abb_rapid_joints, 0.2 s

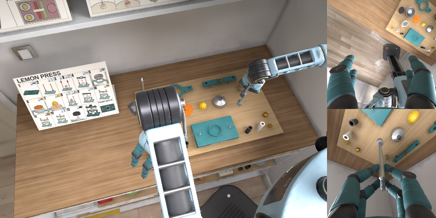R joints 119 58 -121 119 -96 93 -132, 439 -307 1131, 10 -37 -92, 99 16 4, 4, tips 19 -10 130, 19 11 132, -19 4 130, -19 -5 130. L joints 159 35 -127 73 -42 116 -60, 412 261 1467, 0 0 -100, 0 -100 0, 112, tips 19 66 131, 19 -66 131, -19 -66 131, -19 66 131. Torso joints 834. Base. Camera 270 383 2047, 33 -32 -89, -69 -73 0
T_ROB_R: MoveAbsJ [119.4,58.0,-120.7,118.8,-96.1,93.3,-132.2], vmax, fine, tool0;
T_ROB_R: g_MoveTo 4.2;
T_ROB_R: Set_thumb [18.9,-9.8,129.7];
T_ROB_R: Set_index [18.6,10.6,131.6];
T_ROB_R: Set_middle [-18.6,4.3,130.0];
T_ROB_R: Set_ring [-18.6,-4.6,129.8];
T_ROB_L: MoveAbsJ [159.4,35.4,-127.4,72.8,-42.5,115.7,-60.2], vmax, fine, tool0;
T_ROB_L: g_MoveTo 111.7;
T_ROB_L: Set_thumb [18.6,66.1,131.1];
T_ROB_L: Set_index [18.6,-66.1,131.0];
T_ROB_L: Set_middle [-18.6,-66.1,131.0];
T_ROB_L: Set_ring [-18.6,66.1,131.0];
Set_torso [834.3];
Set_base [0.0,0.0,0.0];

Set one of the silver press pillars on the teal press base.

T_ROB_R: MoveAbsJ [116.9,50.6,-118.8,124.6,-94.6,91.6,-124.3], vmax, fine, tool0;
T_ROB_R: g_MoveTo 0.0;
T_ROB_R: Set_thumb [18.7,22.1,107.8];
T_ROB_R: Set_index [18.6,-37.3,85.7];
T_ROB_R: Set_middle [-18.6,-36.9,88.5];
T_ROB_R: Set_ring [-18.6,36.4,89.8];
T_ROB_L: MoveAbsJ [159.4,35.3,-127.3,72.6,-42.5,115.7,-60.2], vmax, fine, tool0;
Set_base [0.0,0.1,0.0];
